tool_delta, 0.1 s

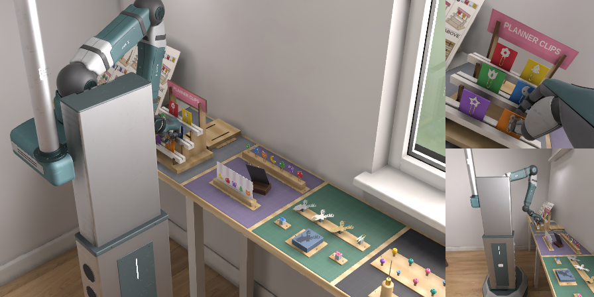R -202 1324 2131, -7 95 32, 81 -13 57, 0, tips 15 37 124, 16 61 125, 7 44 72. Base. Camera 2245, 0 54 84, 100 1 0

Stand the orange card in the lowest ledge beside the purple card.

R501500495500500500501t500500500i500500500m500500500 B500500500
